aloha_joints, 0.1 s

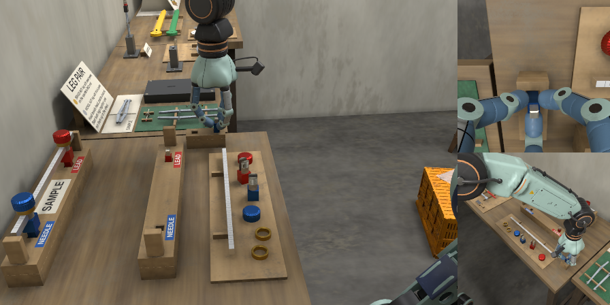R joints 37 37 84 8 51 -89, 433 -349 56, 0 0 -100, 68 74 0, 12, tips 0 -14 146, 12 7 146, -12 7 145. Torso joints 218. Camera 617 491 477, -21 -84 -50, -97 26 -3
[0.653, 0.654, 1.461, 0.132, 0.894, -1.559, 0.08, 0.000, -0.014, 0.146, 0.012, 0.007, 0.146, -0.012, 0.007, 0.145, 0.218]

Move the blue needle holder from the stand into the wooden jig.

[0.656, 0.630, 1.455, 0.130, 0.923, -1.557, 0.00, 0.000, -0.012, 0.144, 0.009, 0.005, 0.144, -0.009, 0.005, 0.144, 0.218]
